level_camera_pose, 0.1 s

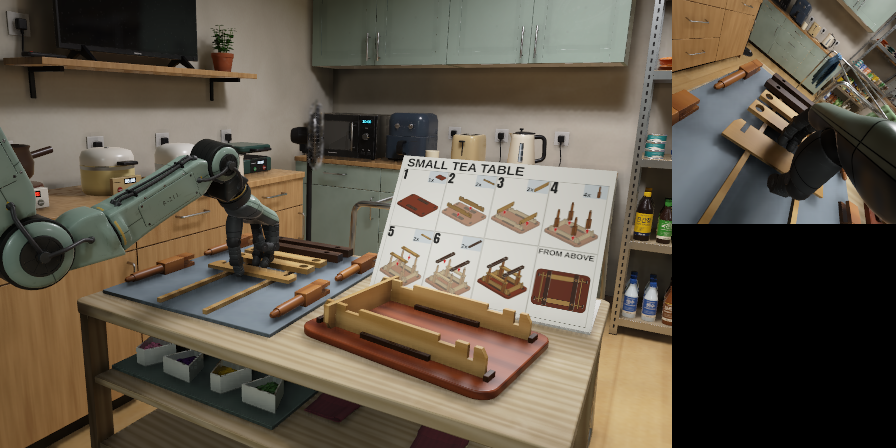R -174 342 1115, 0 100 0, 49 0 87, 50, tips 19 22 148, 30 91 150, 8 91 150, -14 48 80. Base. Camera 381, 0 22 98, 100 -2 0
R457585529500600500549500587050t500500500i500500500m500500500r500500500 B500500500

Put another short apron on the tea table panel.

R456587527499600500548500588050i500499500
